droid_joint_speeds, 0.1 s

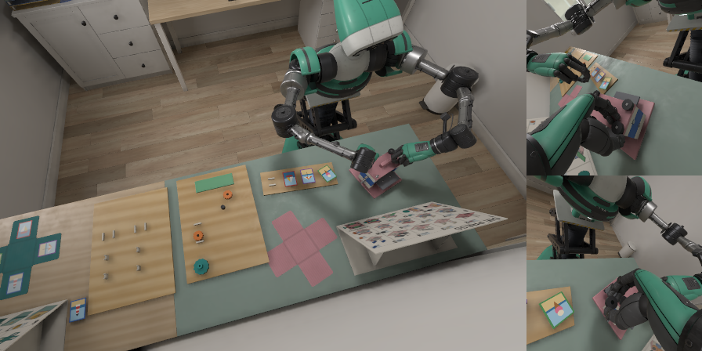R joints 107 35 -76 70 127 -107 -84, 518 -135 153, 0 0 -100, -66 75 1, 17, tips 17 31 124, 24 63 125, 6 63 123, -11 43 56, -22 42 51. L joints 108 32 -83 74 126 -86 -65, 541 64 123, 0 1 -100, 33 94 1, 27, tips 15 -26 124, 24 -68 126, 6 -67 125, -10 -41 60, -22 -40 55. Torso joints 174. Base. Camera 887 -567 1021, -43 8 -90, 25 97 -4

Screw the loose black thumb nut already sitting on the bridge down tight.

[-0.01, 0.01, 0.00, -0.01, 0.00, 0.00, -0.02, 0.98, 0.000, 0.000, 0.000, 0.000, 0.000, 0.000, 0.000, 0.000, 0.000, 0.000, 0.000, 0.000, 0.000, 0.000, 0.000, 0.27, 0.54, -0.32, 0.98, -0.72, 1.11, 2.08, 0.71, 0.000, 0.000, 0.000, 0.000, 0.000, 0.000, 0.000, 0.000, 0.000, 0.000, -0.005, 0.018, 0.000, 0.000, 0.000, 0.003, 0.000, 0.000, 0.00]
